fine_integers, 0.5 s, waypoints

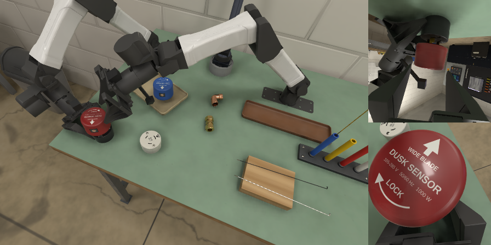R 486 -276 17, 10 63 -77, 99 -17 -1, 61. L 464 -238 112, 66 -62 -43, 69 72 1, 75. Camera 723 93 585, -55 -18 -82, -38 93 5
48587,-27638,1677,-19907,-16706,-7093,6149,46396,-23782,11217,7694,18919,-4698,7500

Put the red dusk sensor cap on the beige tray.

48609,-27654,1704,-19949,-16689,-6974,5710,46351,-23872,9960,7642,18694,-4845,7498
